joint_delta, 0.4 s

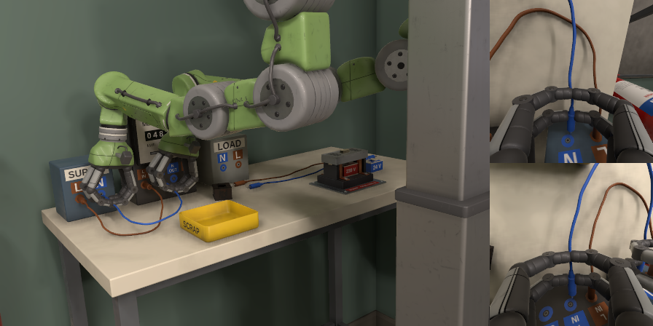R joints -37 31 32 36 161 104 96, 538 218 889, 3 31 -95, 2 95 31, 0, tips 18 -6 130, 18 4 130, -18 10 128, -18 -11 128. L joints 15 -1 69 33 129 121 32, 542 365 888, 1 17 -98, -1 98 17, 0, tips 18 6 129, 18 -4 130, -18 -10 129, -18 11 129. Torso joints 723. Base. Camera -510 695 1218, 81 -54 -23, -57 -82 -6

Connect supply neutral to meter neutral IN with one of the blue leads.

R503495504503499503496500t500520483i500471472m500471478r500529476 L498498502501498502501500t500480484i500530472m500530477r500470476 B500500500
